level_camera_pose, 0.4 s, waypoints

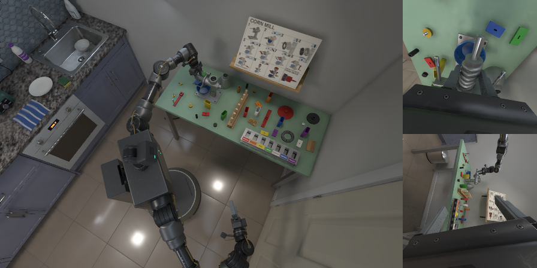R 116 1194 69, -18 24 95, -23 -95 19, 110. L -74 1314 1016, 24 96 -13, 48 0 88, 42. Base. Camera 1489, -4 92 38, 100 5 0
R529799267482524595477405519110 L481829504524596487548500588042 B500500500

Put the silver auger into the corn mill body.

L487828501524596487548500588032
